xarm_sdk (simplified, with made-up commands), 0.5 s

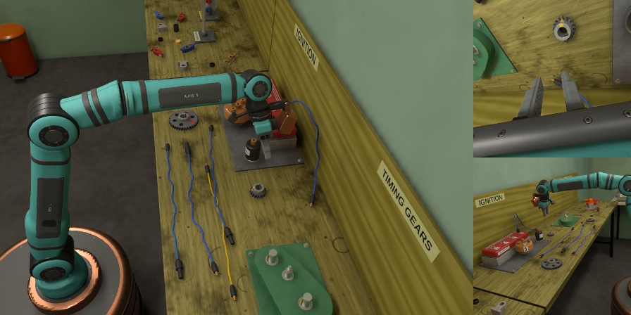R 805 22 1012, 17 -32 -93, 11 95 -30, 28. Camera 513 -836 1884, 16 69 -71, 98 -19 3
arm.set_servo_cartesian([805.3, 22.1, 1012.3, -162.0, 11.5, 177.2])
arm.set_gripper_position(218)

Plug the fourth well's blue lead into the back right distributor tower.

arm.set_servo_cartesian([832.1, 5.2, 997.5, -167.9, 14.2, 152.2])
